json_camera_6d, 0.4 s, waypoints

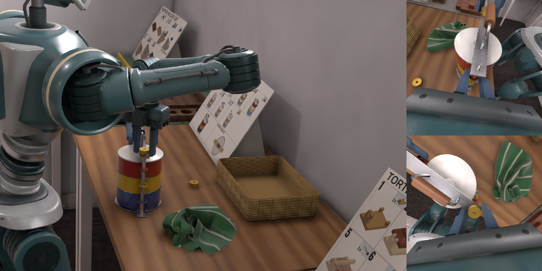R -150 35 1647, -7 93 36, 91 21 -36, 34. L -187 24 1807, 11 88 -47, -97 1 -22, 21. Base. Camera 1668, 8 -93 -35
{"right": {"position": [-0.150, 0.035, 1.647], "rotation": [0.415, -0.302, 0.858, 0.907, 0.212, -0.364], "gripper": 0.034}, "left": {"position": [-0.187, 0.024, 1.807], "rotation": [0.192, -0.479, -0.856, -0.975, 0.006, -0.222], "gripper": 0.021}, "base": [0.000, 0.000, 0.000]}

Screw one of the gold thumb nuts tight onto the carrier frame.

{"right": {"position": [-0.150, 0.035, 1.647], "rotation": [-0.492, -0.350, 0.797, 0.867, -0.118, 0.484], "gripper": 0.014}, "left": {"position": [-0.187, 0.024, 1.807], "rotation": [0.194, -0.480, -0.855, -0.974, 0.007, -0.225], "gripper": 0.012}, "base": [0.000, 0.000, 0.000]}
